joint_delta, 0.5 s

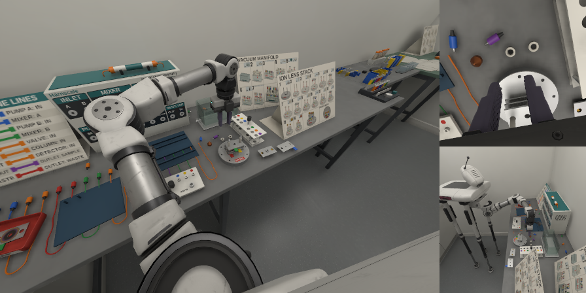R joints -27 109 87 89 70 94 -72, 748 -179 123, -1 0 -100, 15 -99 0, 29. Torso joints 613. Base. Camera 248 -21 506, 67 -18 -71, -26 -96 0

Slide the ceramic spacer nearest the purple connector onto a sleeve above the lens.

R502437550512566445501499
